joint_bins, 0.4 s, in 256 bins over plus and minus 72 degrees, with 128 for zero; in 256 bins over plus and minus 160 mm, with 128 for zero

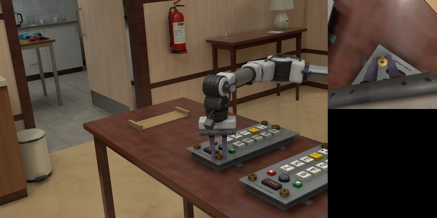R joints 44 98 -89 76 -82 93 150, 841 -59 50, -1 0 -100, 89 -46 -1, 24. Torso joints 572. Base. Camera 1336 1007 585, -28 -91 -30, -95 32 -8

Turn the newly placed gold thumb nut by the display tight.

128 128 128 128 128 128 129 89 128 128 128 128
